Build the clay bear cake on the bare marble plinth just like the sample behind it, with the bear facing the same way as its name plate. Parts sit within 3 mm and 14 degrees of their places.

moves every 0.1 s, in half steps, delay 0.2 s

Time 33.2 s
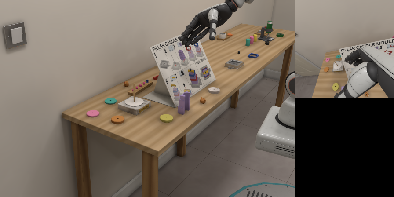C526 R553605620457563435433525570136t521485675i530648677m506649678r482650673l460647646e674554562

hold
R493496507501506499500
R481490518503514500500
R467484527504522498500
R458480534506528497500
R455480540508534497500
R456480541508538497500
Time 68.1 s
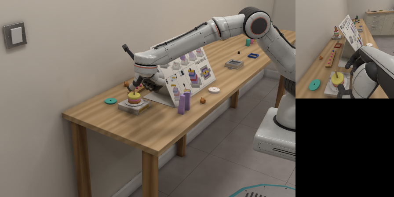C526 R490655603455578544569500572037t521526666i521607667m509562605r486557594l469555584e595577566

B514547500
B515553500
B517558500
B518562501
B519564501
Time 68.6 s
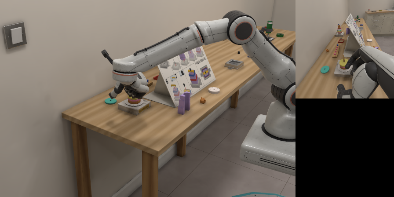C526 R470655583455578544569500572037t521526666i521607667m509562605r486557594l470555585e578576548

B520566500
B520568500
B519567500
B519567500
B519564500
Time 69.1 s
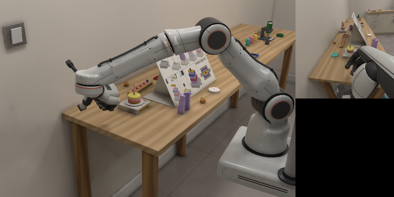C526 R443655557455578544569500572037t521526666i521607667m509562605r486557594l470555585e551576522

B519561500
B518558500
B516553501
B514548501
B512542500
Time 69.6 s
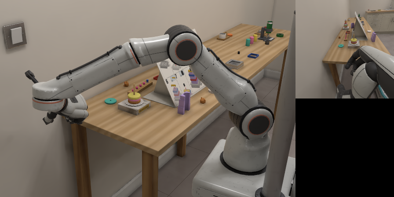C526 R418656532455578544569500572037t521526666i521607667m509562605r486557594l470555585e526576497

B510535500
B508528500
B506520500
B504512500
hold
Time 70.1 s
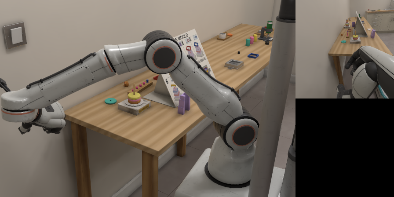C526 R403655517455578544569500572037t521526666i521607667m509562605r486557594l470555585e510576481

hold
R504498504 B500500500
R514500521
R524504544
R537506569499498499500
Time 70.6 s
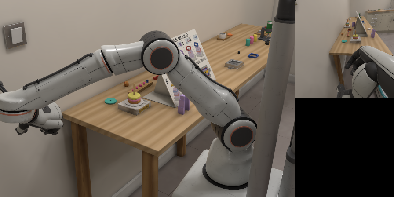C526 R402655517455578544569500572037t521526666i521607667m509562605r486557594l470555585e507576479

R546506583
R553508593497496497500
R553508595497494494500
R554508598497492494500
R554508598495490493500
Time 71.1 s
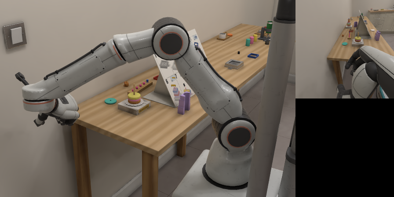C526 R413658537455579541567500574037t521526666i521607667m509562605r486557594l470555585e516569487

R555508600495486490500
R554508598495484487500
R554508598494482486500
R554508601494480486500
R554506601494476483500
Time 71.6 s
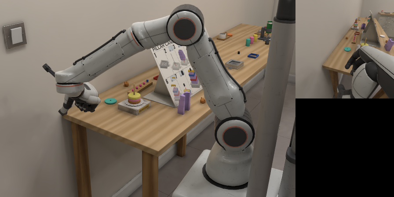C526 R427661564457585531556498583037t521526666i521607667m509562605r486557594l470555585e527562496

R554506601492474482500
R554508601492472482500
R552508600494472480500
R554510598494476483500
R555512597494480486500
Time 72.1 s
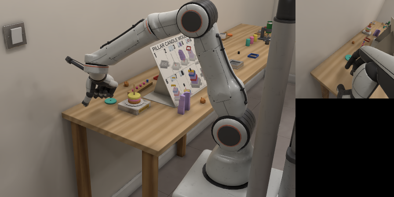C526 R441665590465593514534498594037t521526666i521607667m509562605r486557594l470555585e536559505

R559514595497484489500
R562514592500486492500
R562516584500490494500
R557516577501496496500
R548514563
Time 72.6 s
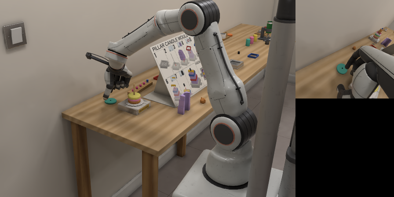C526 R457670615475597504517501599037t521526666i521607667m509562605r486557594l470555585e539561516

R537510545501500499500
R519502523
R507500507
hold
hold
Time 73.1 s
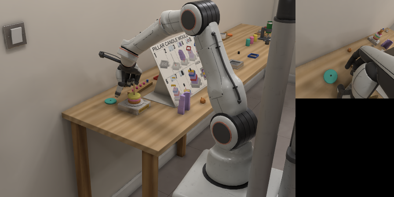C526 R466673628476597503515501599037t521526665i521607667m509562605r486557594l470555585e540563523

hold
hold
R500498497
hold
hold
hold
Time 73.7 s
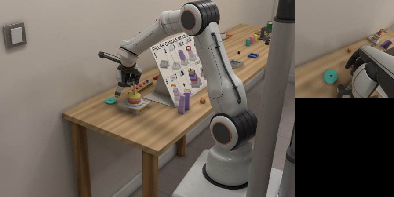C526 R466673628476597504516500599037t521526665i521607667m509562605r486557594l470555585e540563523

R487512502
R475526504
R466536507
R466534507
R471530505
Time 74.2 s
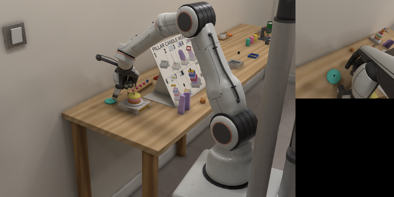C526 R462677629477597503516500599037t521526665i521607667m509562605r486557594l470555585e538564525

R478524504
R487516502
R496514499
R499506499
hold
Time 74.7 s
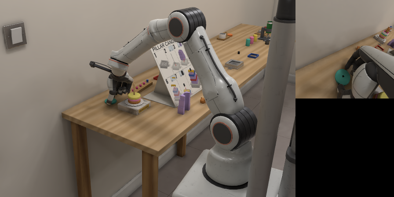C526 R456684630477597504516500599037t521526665i521607667m509562605r486557594l470555585e531570529

hold
Rt501502496i501497495
R501502499t502505491i502495491
R500504500t502505491i502496491
R499502499t502504494i501496495
R501502499t500500502i500499500
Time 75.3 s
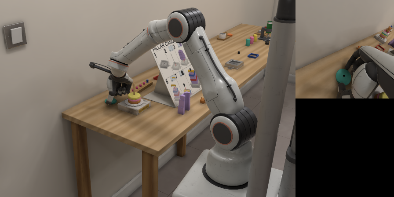C526 R456685630476597503516500599031t522530659i523602660m509562605r486557594l470555585e531570530

Rt499503502i500496500m500500498r500500498l500500499
R501498499t500507500i501493498m500499495r500500496l501500496
Rt500505499i501495498r500500496
R501498499t500503499i500497498m500500495r500500496l501501496
R501486499t500504499i500496498r500501496l500501497
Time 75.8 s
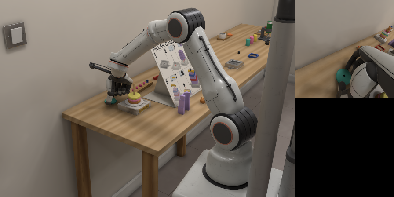C526 R455685630476597504516500599029t523531658i523601658m509561602r486557591l470555582e531570530

R504472498t500505499m500501497
R507456495t501506498i501495498m500501497r500501497l500501498
R514446491500504500500
R528432485500506500500t501507497i501494497m500501497r500501497l500501498
R539422479500508500500
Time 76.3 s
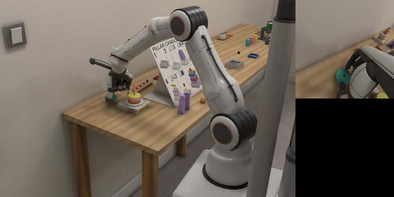C526 R456679629476597504516500599029t523531658i523601657m509562596r486558586l469557578e533568528

R546416474500510500500t500509497i501492497m500500497r500501497l500501498
R550416470499512499500t501510496m500500497r499501497l501501498
R559420465499516499500t501511496i502491497r499501497l501501498
R568432462499522499500i501490497m500501498r500502498l500501498
R579452456499528499500
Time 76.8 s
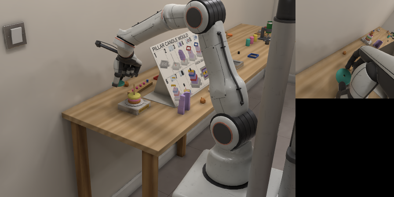C526 R468658623476597507526500597030t523531657i523601656m509563592r486559582l469559575e543559516

R586468451499532499500
R583484448499530499500m500500498r499501499l500500499
R576496450498528496500
R559506459498522496500
R544510470497516497500
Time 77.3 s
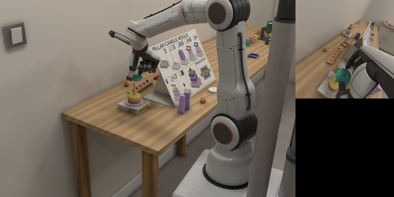C526 R489648611478597513550500587030t523531657i523601657m509564590r486561580l468559573e557553502

R526506483499510499500
hold
hold
R500500500
R501500499499500499500
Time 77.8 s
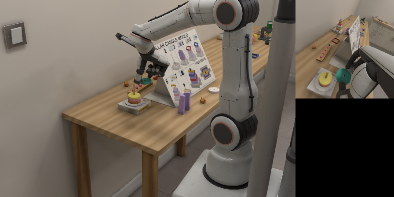C526 R497649605480597515559500581030t523531657i523601657m509564589r485561580l468559573e561552497

hold
R492500506
R475504518500498500500
R461508527
R456510533
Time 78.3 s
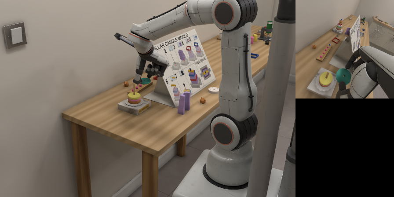C526 R496649606481597514559500581030t523531657i523601657m509564589r485561580l468559573e560552498

R459510530
R468510523501498501500
R481510512
R493512505
R500514500
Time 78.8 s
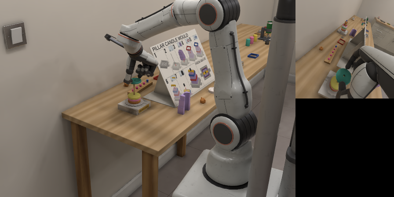C526 R485653614481597513558500582030t523531657i523601657m509564589r485561580l468559573e551555507

R503512500
R501512499
R501516499
R501526499
R501538499
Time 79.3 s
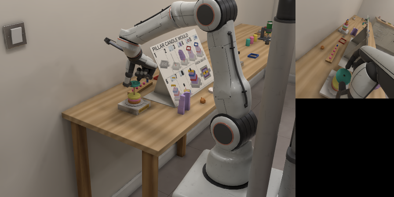C526 R485657614480597514558500582030t523531657i523601657m509564589r485561580l468559573e550555508

R501544499
R501538499
R503528500
R503520500
R501512499
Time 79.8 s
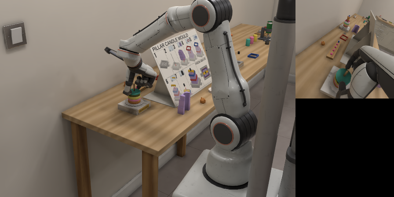C526 R485667614480597514557500582030t523531657i523601657m509564589r485561580l468559573e547557511

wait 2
R501498499t501509497i501492498r500500499
R501494499t500503499i500497499
R503488497t500499501i500500501r500500501
R504480498t499499503i500501503r500500501
R504464498t499498505i499503505
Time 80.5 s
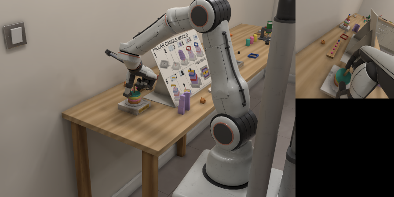C526 R485669614480597514558500582030t524531656i523601657m509564589r485561580l468559572e546557512

R503446500t497495510i499502508m500499505r500498503l500499502
R507424498501500501500t496496508i499503508m500498510r500497505l502496505
R517412494503498506500t497498504i499504506m500497511r501496506l501498505
R543414483508496512500t500499501m500500509r500498509l501498508
R571430473512494519500t500500501m500501506l501499506
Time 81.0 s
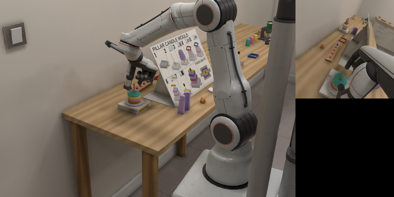C526 R486657614480597515558500582036t520526666i522605666m509562594r486559583l468558575e550555507

R593444479515494522500t502499500m500501504r500501505l501499506
R602454496512494519500t501499500r500500503
R601468520508496512500r500500502
R598476538505498507500m500500501
R594482548503500506500
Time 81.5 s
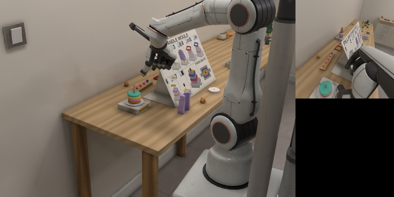C526 R504639611463590523553500585038t521525667i521608669m509562604r486557593l470555584e571552486

R597484551
R598486553503500503500
R597490551503500503500
R598498553504502504500
R595510550504502504500
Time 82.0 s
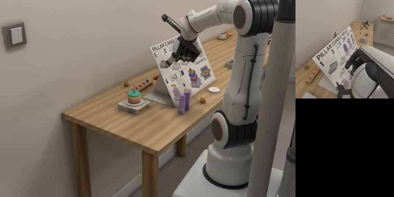C526 R530633623457587524551501586039t521525667i521608669m509562605r486557594l470555585e570552481

R597522548503500503500
R591530546503500503500
R587542542504500504500
R579550538504500504500
R574560535503500503500
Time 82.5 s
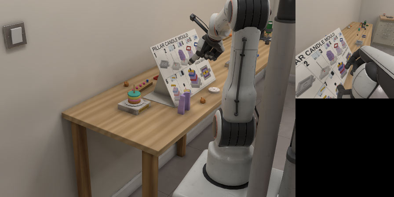C526 R556636637453585526550501587039t521525667i521608669m509562605r486557594l470555585e568551492

R569568534503500503500
R567574534503500506500
R565578533503500506500
R564576531504500504500
R559574530504500504500
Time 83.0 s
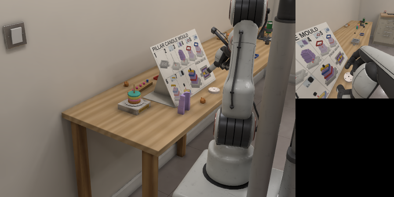C526 R577652647450582528549501587039t521525667i521608669m509562605r486557594l470555585e574554510

R551564528
R538550521503500503500
R523530513
hold
hold
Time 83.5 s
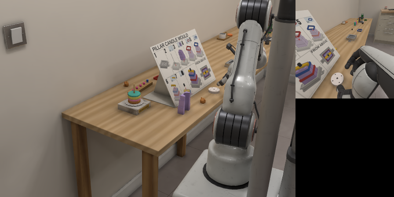C526 R593670655447579529548500588039t521525667i521608669m509562605r486557594l470555585e584562528

R494500500500502500500
hold
hold
hold
hold
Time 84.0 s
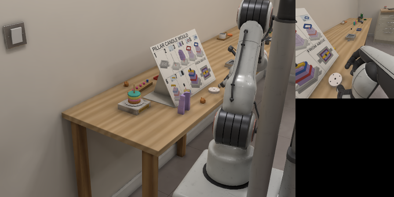C526 R594672656446579530549500587039t521525667i521608669m509562605r486557594l470555585e585563529

R496498499
hold
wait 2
R487512505
R475526515
R468536520
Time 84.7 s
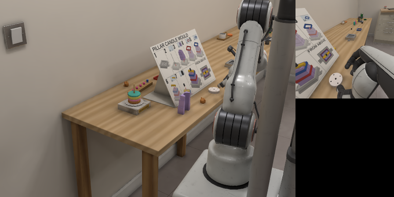C526 R593672656446579530549500587039t521525667i521608669m509562605r486557594l470555585e584563529

R470534521
R474532517
R479526511
R489518503
R494514500
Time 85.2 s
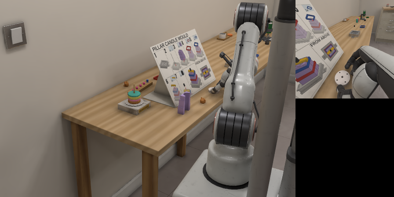C526 R586682661446579529548500588039t521525667i521608669m509562605r486557594l470555585e584567536

hold
hold
R497504500t499502496i500497495
R494504500t500505491i501495491
R493506502t500505491i501495491
R493504502t501504494i500499498
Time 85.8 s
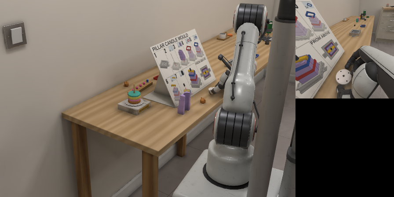C526 R585684662446579530549500587038t522525667i521607667m509562605r486557594l470555585e584568538

Rt500502503i500497502m500500499r500500499l500500499
R499496499t500505504i501493502m500499495r500500496l501500496
R500486497t500508502i501490499
R497474497t500509499m500500495r500500496l501501496
R491456498t501510496i501491496m500500495r500500496l501501496
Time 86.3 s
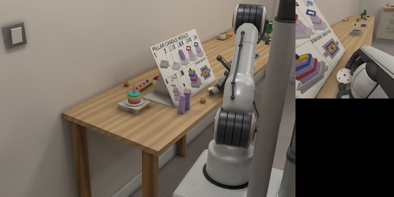C526 R584685663446579530549500587033t522529662i522604663m509562604r486557592l470555583e583568539

R484446496r500500496
R471436490m500500496r500501496l501501497
R457426488500502500500m500500496r500501496l500501497
R448416485
R447414484500502500500t501509498m500500496r500501496l500501497
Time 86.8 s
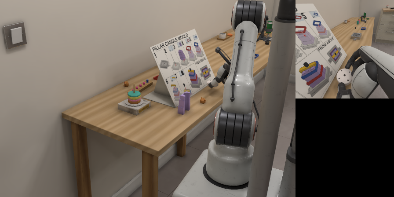C526 R580673662446579530549500587032t522529661i522603661m509561596r486557586l470557577e580563532

R445412482
R441416478m500501497r499501497l500501498
R434422472500500500500m500502498r499502498l500501499
R429430465
R425442458
